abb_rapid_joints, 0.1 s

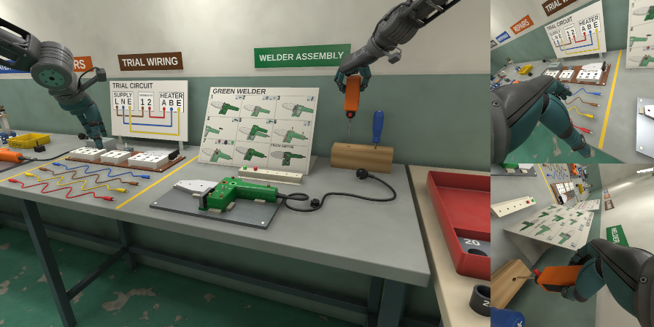R joints -67 57 27 119 -93 15 92, 338 -448 270, 50 -29 -82, 50 87 0, 36, tips 16 20 124, 24 71 125, 7 71 125, -10 43 56. L joints -55 62 -15 130 -28 -44 100, 222 300 195, 5 -14 -99, -97 -25 -1, 96, tips 15 12 123, 21 -106 124, 4 -106 125, -13 -107 122. Torso joints 638. Base. Camera -571 6 399, 93 -10 -36, -13 -99 -4
T_ROB_R: MoveAbsJ [-66.8,57.5,27.3,118.8,-92.8,14.6,92.2], vmax, fine, tool0;
T_ROB_R: g_MoveTo 35.8;
T_ROB_R: Set_thumb [15.9,20.4,124.4];
T_ROB_R: Set_index [24.3,71.2,125.2];
T_ROB_R: Set_middle [7.1,71.2,125.2];
T_ROB_R: Set_ring [-10.1,43.3,56.0];
T_ROB_L: MoveAbsJ [-55.3,62.5,-15.2,130.3,-28.5,-44.0,100.3], vmax, fine, tool0;
T_ROB_L: g_MoveTo 96.0;
T_ROB_L: Set_thumb [15.0,12.0,123.1];
T_ROB_L: Set_index [21.1,-105.6,124.2];
T_ROB_L: Set_middle [4.0,-106.2,125.3];
T_ROB_L: Set_ring [-12.6,-106.9,121.5];
Set_torso [637.5];
Set_base [0.0,0.0,0.0];

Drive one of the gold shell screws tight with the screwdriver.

T_ROB_R: MoveAbsJ [-64.4,50.6,29.9,123.3,-90.3,25.9,82.6], vmax, fine, tool0;
T_ROB_R: g_MoveTo 20.9;
T_ROB_R: Set_thumb [18.1,55.4,112.5];
T_ROB_R: Set_index [21.4,54.0,120.5];
T_ROB_R: Set_middle [6.0,53.8,118.4];
T_ROB_R: Set_ring [-10.1,43.4,56.1];
T_ROB_L: MoveAbsJ [-55.4,62.5,-15.1,130.4,-28.5,-44.0,100.4], vmax, fine, tool0;
Set_base [0.0,0.1,0.0];
